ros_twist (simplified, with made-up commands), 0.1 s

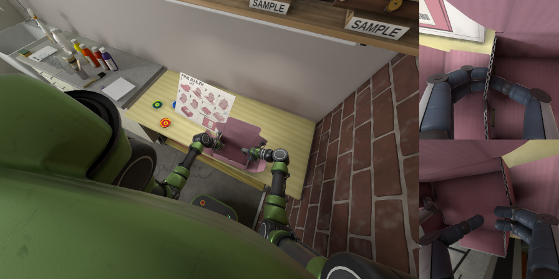R 491 -32 63, 12 34 -93, 1 -94 -34, 15, tips 0 -16 129, 12 15 131, -12 16 131. L 515 171 21, 54 4 -84, -2 -100 -5, 0, tips 0 7 128, 12 -8 130, -12 -9 132. Base. Camera 88 29 916, 42 21 -89, 45 -90 0

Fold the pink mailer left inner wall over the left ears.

right_twist: {linear: {x: 0.000, y: 0.000, z: 0.000}, angular: {x: 0.00, y: 0.00, z: 0.00}}
right_gripper: {position: 0.019}
right_thumb: {thumb_x: 0.000, thumb_y: 0.000, thumb_z: 0.000}
right_index: {index_x: 0.000, index_y: 0.000, index_z: 0.000}
right_middle: {middle_x: 0.000, middle_y: 0.000, middle_z: 0.000}
left_twist: {linear: {x: -0.005, y: 0.006, z: 0.021}, angular: {x: 0.00, y: 0.00, z: 0.00}}
left_gripper: {position: 0.003}
left_thumb: {thumb_x: 0.000, thumb_y: 0.012, thumb_z: 0.001}
left_index: {index_x: 0.000, index_y: -0.025, index_z: 0.002}
left_middle: {middle_x: 0.000, middle_y: -0.016, middle_z: -0.004}
cmd_vel: {linear: {x: 0.000, y: 0.000}, angular: {z: 0.00}}
